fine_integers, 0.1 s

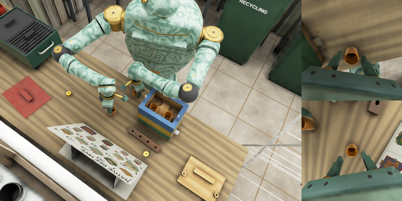R 451 -179 86, 0 0 -100, 98 17 0, 58. L 306 -77 40, 0 0 -100, -76 -65 0, 58. Base. Camera 940 78 1175, -47 -5 -88, -22 97 7
45123,-17902,8568,20175,24071,-55,5778,30576,-7718,4050,-28488,13221,52,5820,0,0,0

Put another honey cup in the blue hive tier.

45120,-17899,8562,20176,24072,-57,5778,30532,-7677,4101,-28486,13220,44,3720,4,2,-1
